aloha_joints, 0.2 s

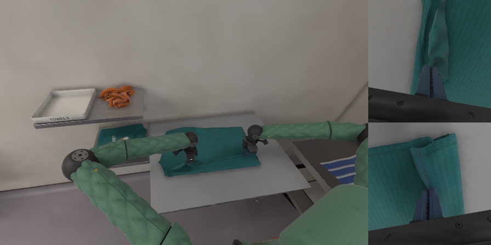R joints 103 45 -115 116 -88 72 158, 682 -173 54, 0 0 -100, -100 -2 0, 2. L joints 108 53 -116 124 92 -74 -21, 632 219 84, 0 -1 -100, 100 1 0, 3. Torso joints 611. Base. Camera 33 324 966, 73 -9 -67, -10 -99 2
[1.878, 0.923, -2.028, 2.164, 1.608, -1.284, -0.369, 0.02, 1.806, 0.792, -2.004, 2.033, -1.543, 1.260, 2.755, 0.02, 0.611, 0.000, 0.000, 0.000]

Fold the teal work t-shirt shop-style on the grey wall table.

[1.882, 0.924, -2.023, 2.159, 1.617, -1.290, -0.367, 0.02, 1.808, 0.793, -2.002, 2.031, -1.538, 1.264, 2.752, 0.00, 0.611, 0.000, 0.000, 0.000]
